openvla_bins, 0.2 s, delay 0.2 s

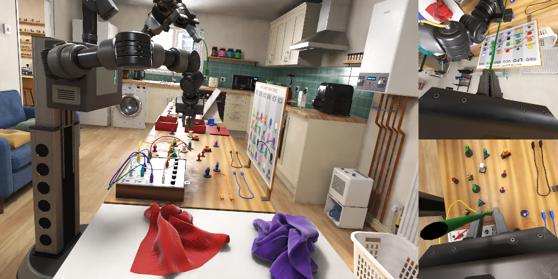R -89 -65 1198, -12 72 69, 99 8 10, 24. L -48 -389 1101, 50 84 -22, 58 -13 80, 2. Base. Camera 1215, 10 -97 -23

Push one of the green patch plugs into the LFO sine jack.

128 128 128 128 128 128 1 128 128 128 128 128 128 0 128 128 128
